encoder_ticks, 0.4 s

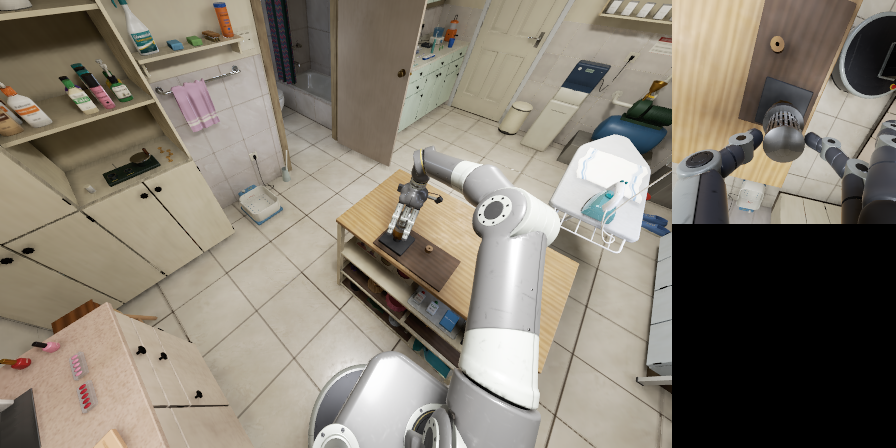R joints -13 62 31 62 -51 77 -167, 679 342 202, -1 0 -100, -99 -15 1, 56, tips 0 -41 176, 30 123 159, 0 38 178, -30 125 157. Torso joints 919. Base. Camera 0 202 941, 49 37 -78, 60 -80 0
1896,2749,2403,2748,1464,2920,153,56,0,-41,176,30,123,159,0,38,178,-30,125,157,919,0,0,2048

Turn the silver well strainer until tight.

1893,2747,2397,2747,1471,2917,196,32,0,-27,173,30,119,162,0,19,174,-30,118,163,919,0,0,2048
